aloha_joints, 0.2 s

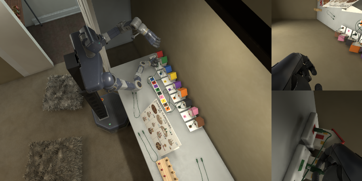R joints -9 46 -72 44 -27 -36 21, 655 70 58, 75 -38 -54, 46 89 1, 2, tips 18 34 107, 19 57 108, 7 45 65, -10 42 58, -22 41 53. L joints 13 95 -47 84 70 -77 -46, 559 -48 553, 76 -6 -64, 8 100 0, 11, tips 17 -28 106, 18 -65 108, 6 -43 75, -10 -40 66, -22 -39 60. Torso joints 618. Base. Camera 76 -867 1607, 14 42 -89, 93 -37 -3
[0.231, 1.655, -0.827, 1.461, 1.222, -1.336, -0.800, 0.11, 0.017, -0.028, 0.106, 0.018, -0.065, 0.108, 0.006, -0.043, 0.075, -0.010, -0.040, 0.066, -0.022, -0.039, 0.060, -0.154, 0.811, -1.259, 0.771, -0.478, -0.632, 0.371, 0.02, 0.018, 0.034, 0.107, 0.019, 0.057, 0.108, 0.007, 0.045, 0.065, -0.010, 0.042, 0.058, -0.022, 0.041, 0.053, 0.618, 0.000, 0.000, 0.000]

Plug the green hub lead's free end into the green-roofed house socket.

[0.231, 1.655, -0.827, 1.462, 1.222, -1.336, -0.800, 0.12, 0.018, -0.028, 0.106, 0.018, -0.065, 0.108, 0.006, -0.043, 0.075, -0.010, -0.041, 0.065, -0.021, -0.039, 0.060, -0.176, 0.805, -1.254, 0.725, -0.518, -0.607, 0.421, 0.00, 0.018, 0.037, 0.105, 0.020, 0.054, 0.107, 0.007, 0.045, 0.065, -0.011, 0.042, 0.058, -0.021, 0.041, 0.053, 0.618, 0.000, 0.000, 0.000]
